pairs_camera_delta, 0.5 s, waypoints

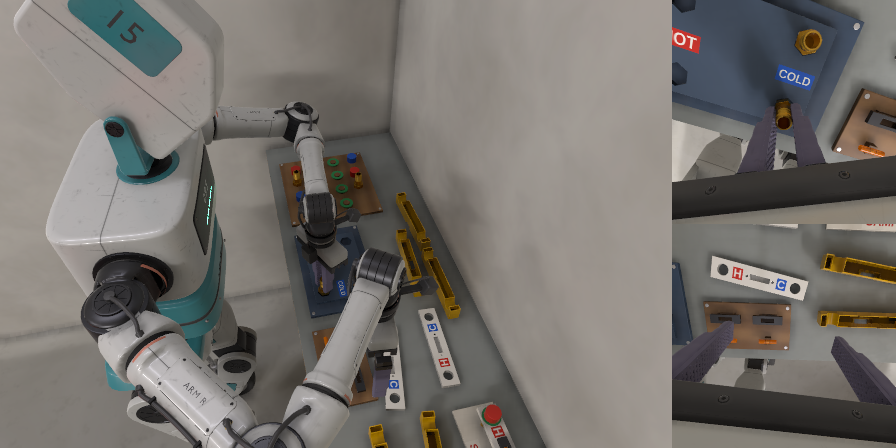R 70 247 897, 1 68 73, 10 72 -68, 128. L -30 145 1167, 2 69 73, 63 56 -54, 19. Base. Camera 991, -2 -68 -73

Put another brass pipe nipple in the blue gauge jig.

R: position x=+0 y=+0 z=+0 | L: position x=+0 y=+5 z=+5 rotation rx=+0.0 ry=-0.9 rz=-0.9 grip=-19
